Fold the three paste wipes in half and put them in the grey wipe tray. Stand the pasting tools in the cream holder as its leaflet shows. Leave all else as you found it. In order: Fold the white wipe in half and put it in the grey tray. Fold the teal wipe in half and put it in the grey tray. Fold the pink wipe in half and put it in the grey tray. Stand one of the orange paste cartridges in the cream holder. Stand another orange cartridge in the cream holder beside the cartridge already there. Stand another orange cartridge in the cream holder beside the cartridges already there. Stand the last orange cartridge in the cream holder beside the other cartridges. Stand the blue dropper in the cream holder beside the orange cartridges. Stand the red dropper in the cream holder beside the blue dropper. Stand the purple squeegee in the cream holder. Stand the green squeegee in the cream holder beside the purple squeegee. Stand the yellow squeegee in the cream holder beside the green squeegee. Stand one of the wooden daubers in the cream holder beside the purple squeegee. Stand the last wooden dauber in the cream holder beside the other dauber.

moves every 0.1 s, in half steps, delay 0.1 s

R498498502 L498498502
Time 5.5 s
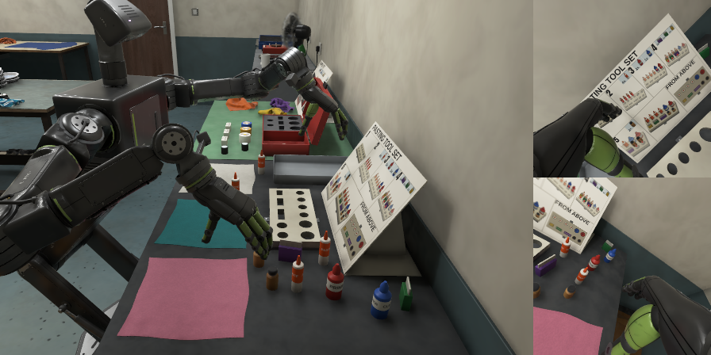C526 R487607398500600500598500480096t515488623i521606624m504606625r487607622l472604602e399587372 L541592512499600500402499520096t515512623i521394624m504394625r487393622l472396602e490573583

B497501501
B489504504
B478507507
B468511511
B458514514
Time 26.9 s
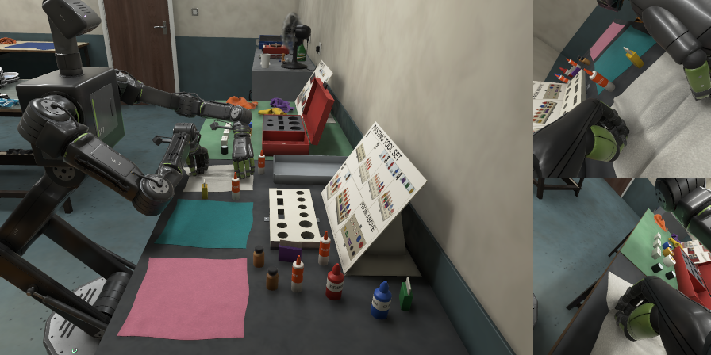C526 R437652568509600501500499600000t516546621i521558625m504557624r488555622l473557609e426622470 L478652565509600500501500600000t516448618i520442624m504446623r487444622l472442609e419607635

Rt504531481i498477490m501490496r500499500l500499500 Lt505476485i499521491m501507497r500501500
R498504496t505532479i498476489r500498500l500498500 Lt506476484r500502500
Rm500490495 Lt500511507i502501501m500500503r500505500l500505500
R498506496t505532479i498475489m500489495 Lt499514508i496494502r500505500l500505500
R498498498500500500500l500499500 L498498498500500500500t499516510m499500503r500506500l500505500
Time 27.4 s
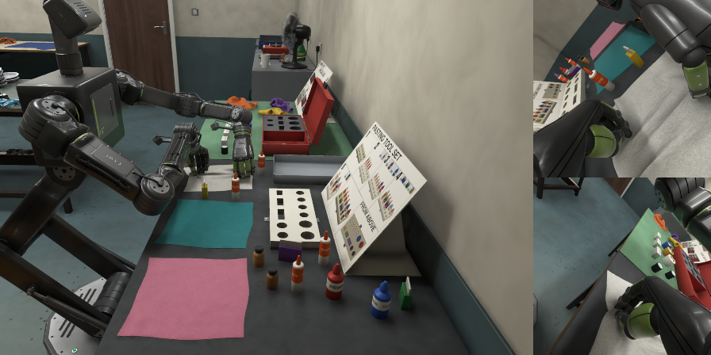C526 R437651568509600501500499600000t517548620i522559625m504555624r488553622l473555609e426621470 L478653565508600500501500600000t515441617i523449622m504449623r487448622l472446609e419607635

Rr500499500 Lt500513507m500503501l500504500
Rt506532479i499474488m501490496r500498500l500499500 Lt501512507m501504500r500503500
Rl500499500 Lt502509504i499497501m501502499r500499500l500499500
Ri499473488m501490495l500499500 Lt503495496i498507497m501506496l501499500
Rt505533478l500499500 Lt506481485i498516493m501511494r500499500
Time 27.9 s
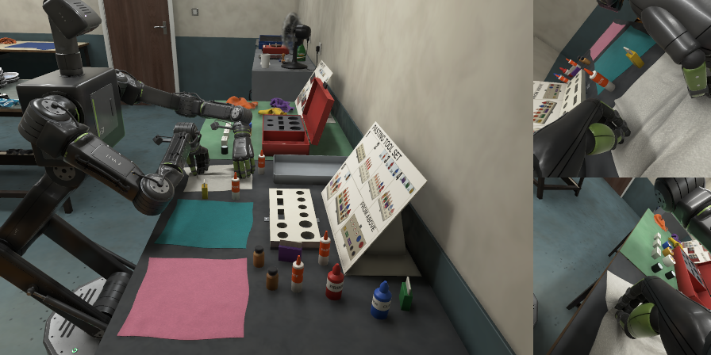C526 R437651568509600501500499600000t516548621i521559625m503554624r488551622l473554609e426621470 L478652565508600500501500600000t514440619i522446624m503449625r487452622l472450609e420607635

Lt507475481i497520491m502514493
Rt505529482i498476489m502492496 Lt506481486i497516492m503511494r500499500l500499500
Rt502513494i499485494m501497498r499503500l500503500 L498500500t503504501i497504498m501498500r500496500l499496500
Rt499494502i499495499m501502501r500506500l500506500 L498500500t501527512i499492504m500489504r500492500l500494500
R496502498t498489503i498499499m500503501r500506500 L498500498t501533513i499488505m500485505r500492500l500493500
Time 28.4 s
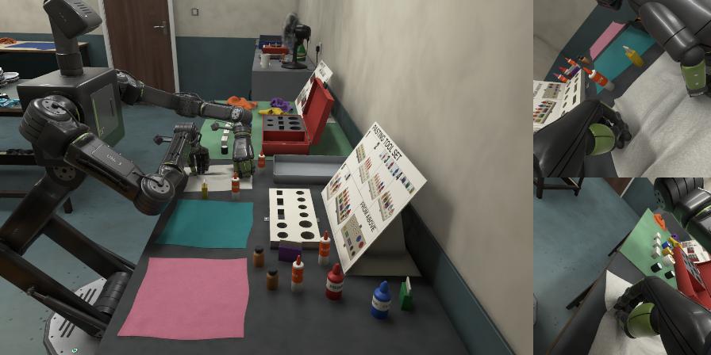C526 R437651568509600501500499600000t516547621i522559626m504554624r487554622l472556609e426621470 L478653565508600500501500600000t514432612i521454621m505459620r487447622l472446609e419607635

Rt498487503i499498499m500504501l500504500 L498502498i500487505m499487505l500495500
R500504498t499489503 Li499486505m499487506l500497500
Rt500496501 L498504496i499484505
Rt500500501i499498500 Li499481506m499486507
R500504496m500499500 Li499479506
Li498477506
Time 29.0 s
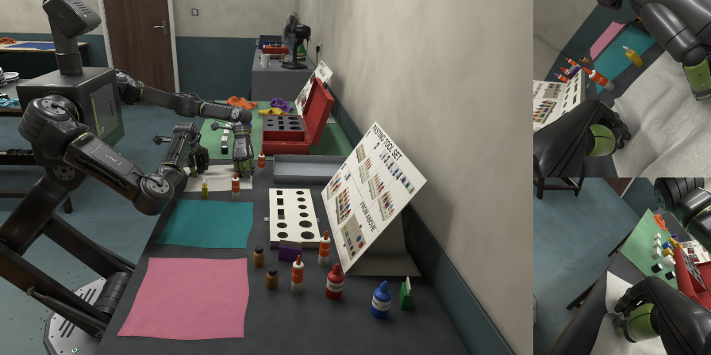C526 R437651568509600501500499600007t515536624i521558625m504558625r488558622l472560609e426621470 L478653565509600500501500600000t515434611i521453622m505460618r487442622l473441609e419607635

Rt501499500i500499500 Li499476506
Li498474506
L500504494i498472506m499484507
Ri501500500 Li497470506
L498502494i497469506
Li496468506
L498504496i496467505
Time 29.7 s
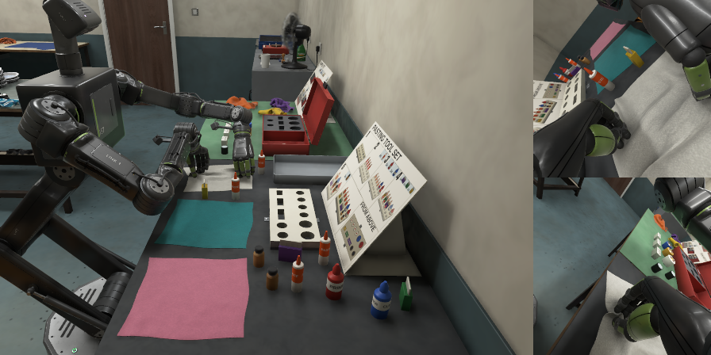C526 R437651568509600501500499600006t515537624i521557625m504557625r488558622l472560609e426621470 L478652565508600500501500600000t514433611i521450623m505460617r487442622l473441609e420607635

R498502496 L498504496i496466505
Li495465504
R498504498 Li495463504m499485508
Ri500500499 L498502494m499486507
Lm499485508
hold
Rt500498500
Ri500500501 L498504496
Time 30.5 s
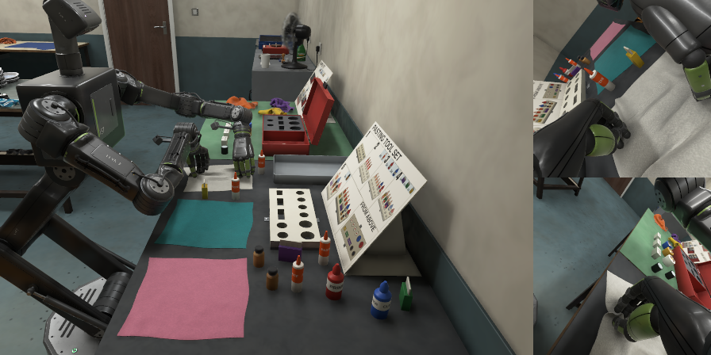C526 R437651568509600501500499600006t515536624i521557625m504557625r488558622l472560609e426621470 L478652565508600500501500600000t514433611i521449624m505460617r487442622l473441609e420607635

hold
hold
Rt499499501
Ri500502500
R498504496
hold
L498502496
R500504498
Ri500501501 L498504496
Rt500497500
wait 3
R500502496
hold
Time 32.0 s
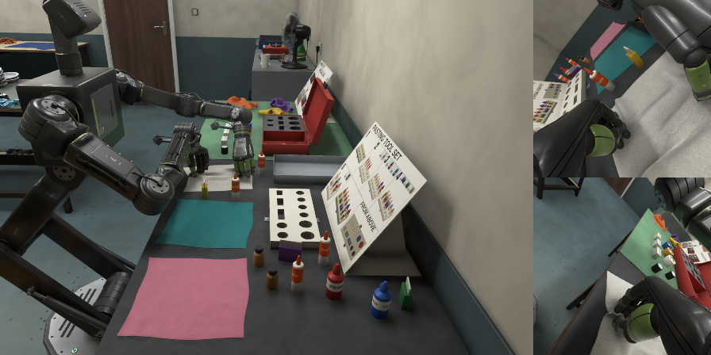C526 R437651568509600501500499600007t515536624i521557625m504557625r488558622l472560609e426621470 L478652565508600500501500600000t514433611i521449624m505460617r487442622l473441609e419607635

R500504496t500499501 L498502496
Ri500502500
L498504496i495464503
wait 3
R500502498 Li494463504
Li494462504
hold
R498504498t500497501i500502501m500501500r500501500l500501500 L498504496t501530513r500501500l500501500
Rt500495500i500504501m500503500r500503500l500503500 Lt501534514i494458503m499484507r500497500l500497500
Rt500494500i500505501
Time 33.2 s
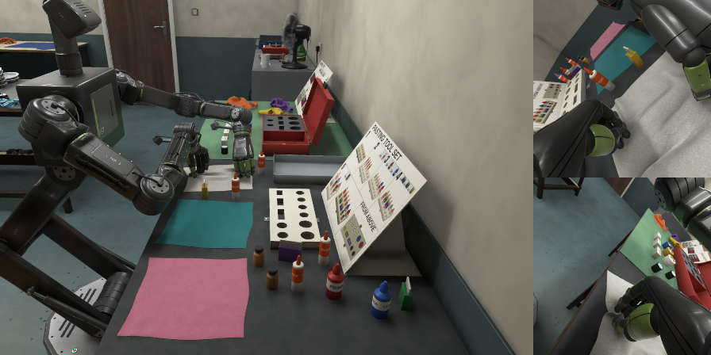C526 R437651568509600501500499600007t515536624i521558625m504558625r488559622l472561609e426621470 L478652565509600500501500600000t514433611i520449623m505460617r487442622l473440609e419607635

hold
R500502498t500495501i500506501
Rt501495501 L498502496
R500504498i500506501
Ri500505501 Li494459503
L498504496
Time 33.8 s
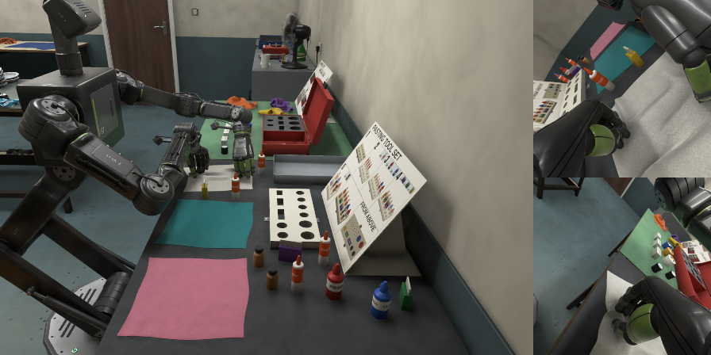C526 R437651568509600501500499600012t515534624i521560625m504560625r488561622l472563609e426621470 L478652565509600500501500600000t514433611i520448623m505459617r487439622l473438609e419607635

R498502498i501505501
hold
R498504498t500498501i500503501m500499500r500495500l500495500
Rt500504499i500498499m500498499
Rt501509498i500495499m500497499 L498502496t501534514
Rt501511497i500494499m500497499r500498500l500498500
Rt501510497
Rt501506498r500498500l500498500 L498504496
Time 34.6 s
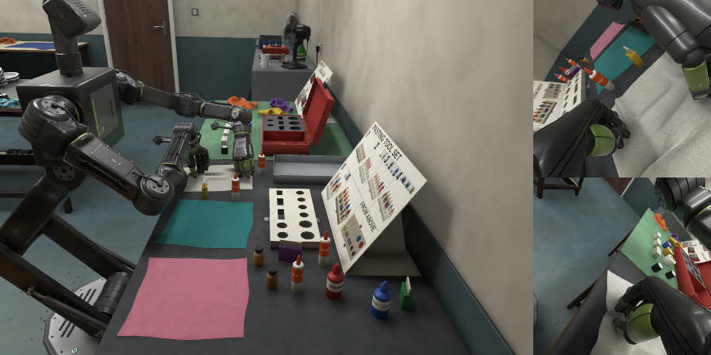C526 R437652568509600501500499600002t516540622i521557624m504557624r488555622l472557609e426622470 L478652565508600500501500600000t514433611i520448623m505460617r487439622l473438609e419607635

Rt500499500i500499500
Rt500498501i500501501
Rt500498501m500501501
Rt500498501i500502501r500499500 L498502496
R500504496m500500501l500499500
Rt500498501r500499500
Rr500499500 L498504496
Rl500499500
Rm500499500r500499500
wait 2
Ri500501501l501499500
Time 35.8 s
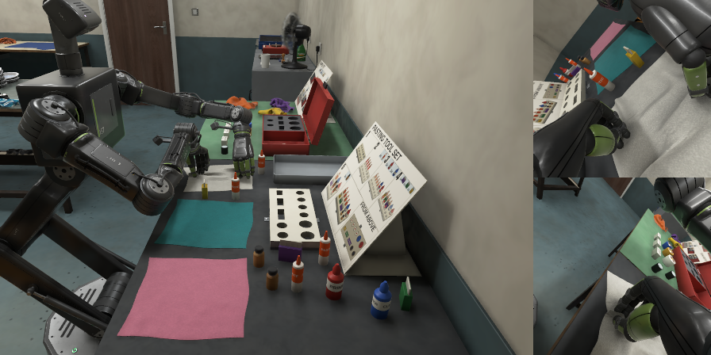C526 R437651568509600501500499600002t516539623i521555625m504556625r488552622l472554609e426622470 L478652565509600500501500600000t514433611i520448623m505459617r487439622l473438609e419607635

hold
Rr500499500 L498502496
hold
L498504496
R500504496
hold
hold
hold
L498502496
hold
hold
L498504496
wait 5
L498502496
hold
hold
L498504496
Lt501532514i495461504m498482509r500503500l500502500
Ri500502500r500501500l499501500 Lt500537514i494456502m498483507r500497500l500497500
Rt499496501i500504500m500503500r500506500l499506500 Lm498482507
Rt499493501i500507501m500506500r500511500l499509500 L498504496i494457502
R500502498t499492501i500507501m500507500r500511500l500510500 L498502496i494458502m498481509
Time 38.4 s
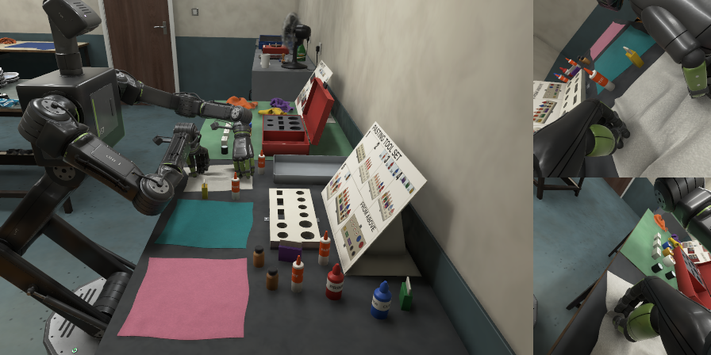C526 R437652568509600501500499600004t515539623i521556625m504557625r488554622l472557609e426622470 L478652565508600500501500600000t513433610i520448623m505460615r487437622l472435609e419607635

R500500498t499490501i500508501l500507500
Rt500491501i501508501m500502500l501504500
R498500498t500492501i501507501 L498502496
Rt500493501 Li495458503
hold
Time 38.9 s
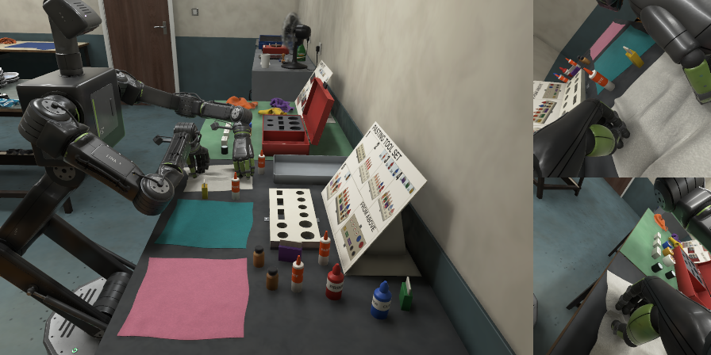C526 R437651568509600501500499600018t515531624i521563625m504563625r488564622l473565609e426621470 L478653565508600500501500600000t513432610i520448623m505459615r487436622l472435609e419607635

Ri500504501 L498504496i495457503
Rt501502500i499500500m500499500r500495500l500495500
Rt501509498i500497499m500498499
Rt502514496i500494498m500496498
Rt502514496i500494498
Rt501507498i500496499r500499500 Li495456503
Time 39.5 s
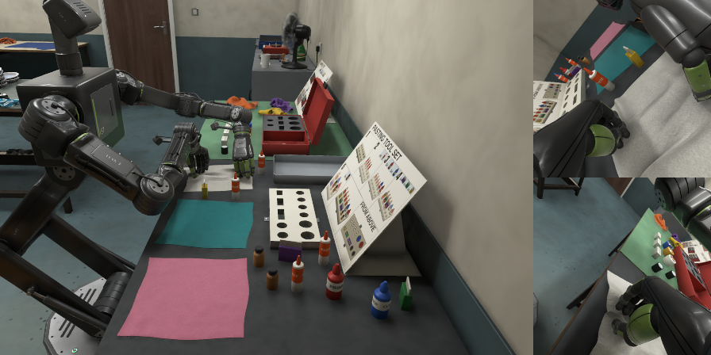C526 R437652568509600500500500600010t516536623i521561624m504561624r488559622l473561609e426621470 L478653565508600500501500600000t513432610i520448623m505459615r487436622l472435609e419607635

Rt500501500i500499500l500499500 L498502496
Rt499497502i500500501m500500501r500499500
Rt499495502i500501501r500499500l500499500
Rt499495502r500498500l500499500
Rr500498500l500498500
Rt500497501r500498500
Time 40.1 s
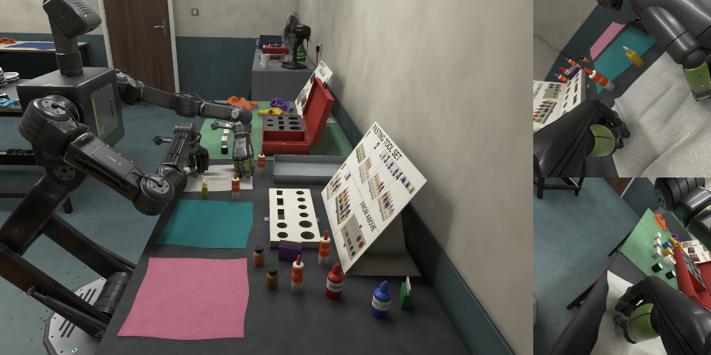C526 R437652568509600501500499600006t515538623i521558624m504559624r488556622l472558609e426622470 L478652565508600500501500600000t513432610i520448623m505459615r487436622l472435609e419607635

Ri500502501 Li496457502
Rt500497501m500500501
hold
Rl500499500 Li496456503
Rr500499500
Rm500499500
L498504496
hold
hold
L498502496
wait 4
Li496458502
hold
hold
hold
L498504496
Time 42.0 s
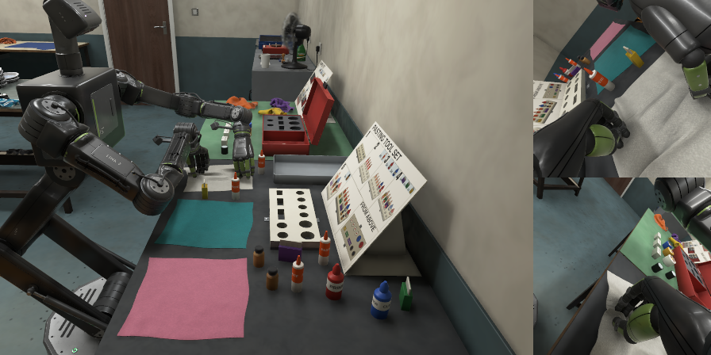C526 R437651568509600501500499600007t515537623i521559625m504558625r488555622l472557609e426621470 L478652565508600500501500600000t513432610i520447623m505459615r487436622l472435609e419607635

hold
hold
L498502496
Li497457503
hold
L498504496
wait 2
L498502496
Lt500534515i497459504m498480510r500503500l500502500
Rt500497501m500501500r500501500l500501500 Lt500537514i496455501m498480509r500497500l500497500
R498498498t500495501i500504501m500504500r500506500l500506500 L498504494
Rt500492501i500507501m500507500r500509500l500510500 Li495457500m499476509
Rt500492501r500510500l499510500 L498502496t500538515i495457502m499476510
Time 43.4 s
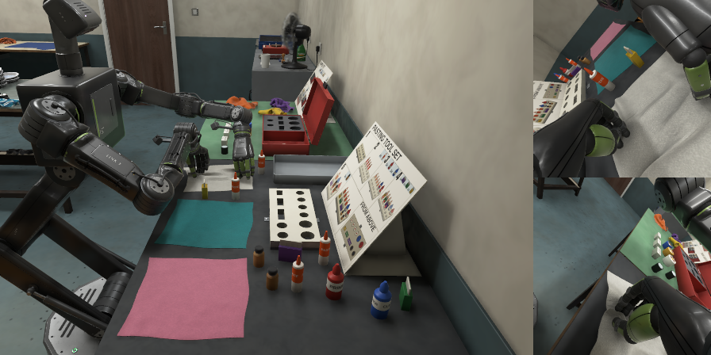C526 R437651568509600501500499600011t515535624i521560625m504561625r488558622l472560609e426621470 L478652565508600500501500600000t514433609i521447623m505459615r487434622l472432609e419607635

R498498498t500492500i500506500l500506500
Rt500494500i500505500 Li495457502m499477510
Rt500495500
Ri500501501 L498504496
R500500498t500498501
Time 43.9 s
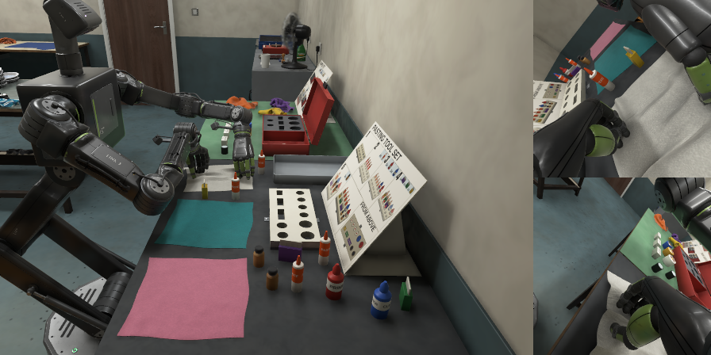C526 R437651568509600501500499600025t515526624i521567625m504566625r488566622l472568609e426621470 L479652565508600500501500600000t514432609i521447623m505459614r487433622l472432609e419607635

R500502498t500504500i500499500m500499500r500495500l500495500 Li494457502
R500504498t501511498i500496499m500497499
Rt501514497i500494498m500496499r500495500
Rt501511498i500496499l500498500
Rt500503500i500498500l500498500
R500504496t499497501r500498500
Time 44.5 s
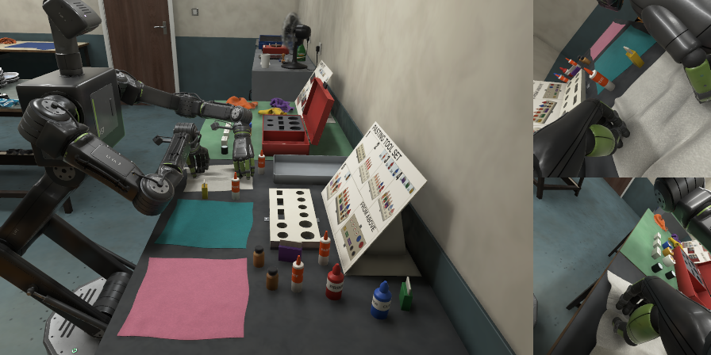C526 R437652568509600501500499600011t516537622i521563624m504562624r488561622l472563609e426622470 L478652565508600499501500600000t514432609i521447623m505459614r487433622l472432609e419607635

Rl500498500 Li493458502
Rt500497501m500499501r500498500
hold
R500506496l500499500
Rr500499500l500498500
Rt500498501
hold
R498504496r500499500
Rm500499500
Li492457502
Rr500499500 L498502498
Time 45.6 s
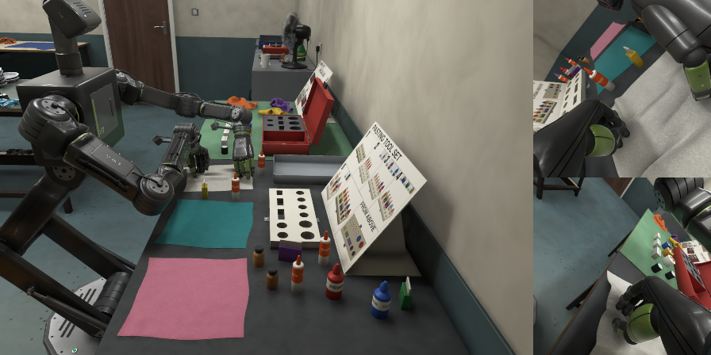C526 R437651568509600501500499600012t515535624i521563625m504560625r488557622l472558609e426622470 L478652565508600499501500600000t514432609i520447623m505459614r487433622l472432609e419607635

hold
hold
Rl501499500
hold
R500506496 Li492458501
hold
R500504496 L498504496
hold
Li492457502
hold
Li492456502
L498504498
Li492455502
hold
R500506496
hold
hold
R500504496
L498502498
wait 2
L498504496
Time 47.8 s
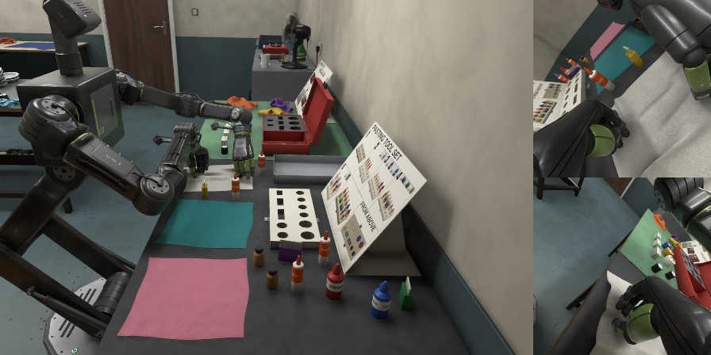C526 R437651568509600501500499600012t515535624i521563625m504560625r488556622l473557609e426622470 L478653565509600499501500600000t514432609i520447623m505459614r487433622l472432609e419607635

hold
Lt500536515i492457503m498481511r500503500l500502500
Rt500497500m500501500r500501500l499502500 Lt500538515i491452501m499474511r500497500l500497500
Rt500494501i500503501m500504500r500507500l499507500 Lm499475511
Rt500491501i500505501m500508500r500512500l500508500 L498504496i491453500
Rt500491501i500506501m500508500r500510500l501509500 Lm499475510
Rt500490501i500507501r500507500l500508500 L498502496
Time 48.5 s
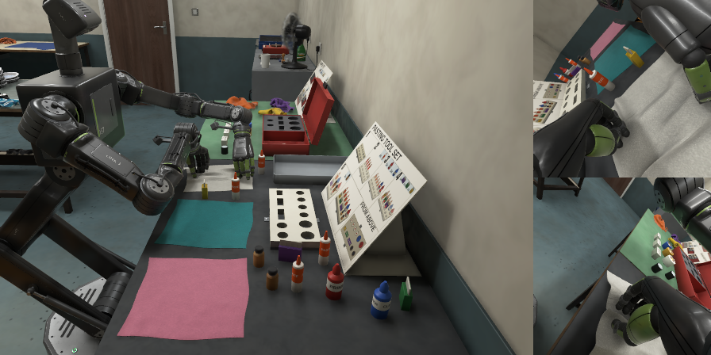C526 R437651568509600501500499600019t515531624i521564625m504567625r488566622l473566609e426622470 L478652565508600500501500600000t514432609i520446623m505459614r487430622l472429609e419607635

Rt500490501i500507501 Li491454500
Rt500491501i500508501l500503500 Lm499476510
Rt500491501 Lt499538515
Ri501507501 L498504496m499475512
Rt500492501i501507501
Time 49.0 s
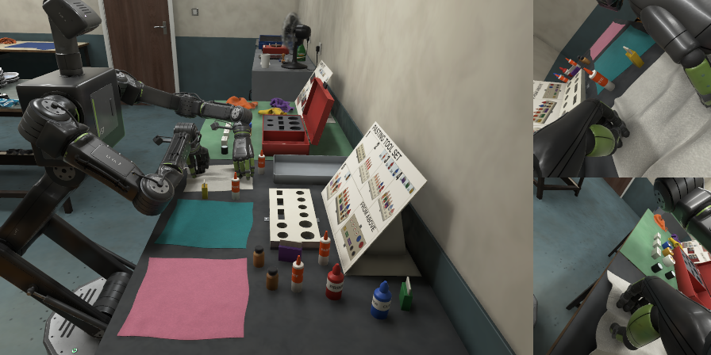C526 R437651568509600501500499600028t515526624i521567625m504569625r488569622l473571609e426621470 L478653565508600500501500600000t514432609i520447623m505459613r487430622l472429609e419607635

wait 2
Rt499494501 Lm499476511
Lm499475512
Lm499476511
Rt500495501 Lm499475512
Lm499476511
R498504496t500496501 Lm499475512
Ri500503500 Lm499476511
Ri500502500 Lm499475512
Lm499476511
R498502498i499500500 Lm499475512
Rt500496500i500499500 Li492454501m499476511
Rt500497500i500498500 L498502498m499475512
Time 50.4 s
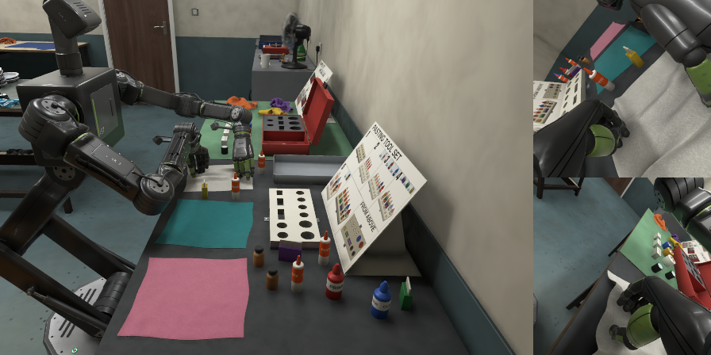C526 R437651568509600501500499600032t515524625i521572625m504569625r488569622l473571609e426621470 L478653565508600499501500600000t514432609i520447623m505459613r487430622l472429609e419607635

R500504496i500498500 Lm499476511
Rt501501500i500499500m500499500r500495500l500495500 Lm499475512
Rt501507499i500497499m500498499 Lm499476511
Rt501513498i500494499m500497499 Lm499475512
R498506496t501514497i500493499m500497499 L498504496m499476511
Ri500495499l500499500 Lm499475512
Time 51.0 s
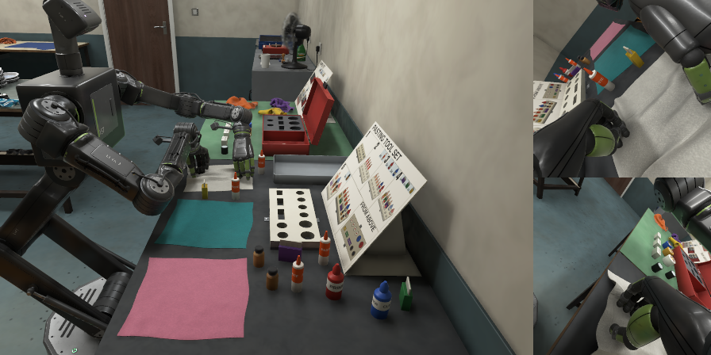C526 R437651568509600500500500600025t515527624i521567625m504567624r488564622l472567609e426621470 L478653565508600500501500600000t514432609i520447623m505459613r487430622l472429609e419607635

R498504500t501507499m500498500r500498500l500498500 Lm499476511
Rt500499500i500499500l500497500 Lm499475512
Rt500496502i500500501r500498500 Lm499476511
Rt500495502r500498500 Lm499475512
R498504496i500501501m500500501l500499500 L498502498m499476511
Rm500499501r500498500l500498500 Lm499475512
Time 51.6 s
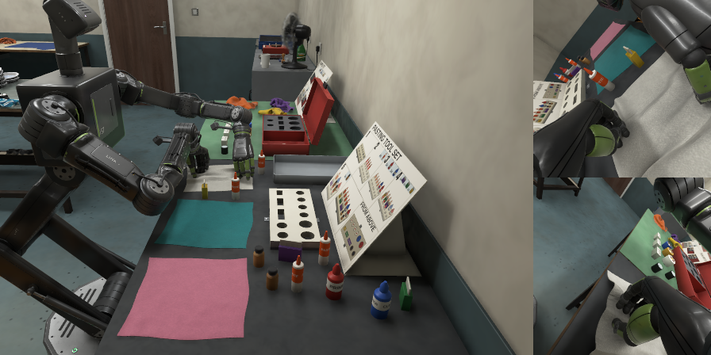C526 R437652568509600501500499600016t516534623i521565625m504564624r488562622l472563609e426622470 L478653565508600499501500600000t514432609i520447623m505459613r487430622l472429609e419607635

Ri500500501r500498500 Lm499476511
Rl500498500 Lm499475512
Rm500499500r500498500 L498504496m499476511
Rm500498500l500499500 Lm499475512
Rl500499500 Lm499476511
Ri500499500r500499500 Lm499475512
Rt500499500l500499500 Lm499476511
L498502496m499475512
Lm499476511
R500504496 Lm499475512
Lm499476511
Lm499475512
L498504496m499476511
Lt499539515i492456501m498481511r500503500l500502500
Rt500498501i500501500m500501500r500501500l500501500 Lt498545515i492451500m498472511r500498500l500497500
Rt500495501i501504500m500505500r500507500l500507500 L498502498m498475511r500497500
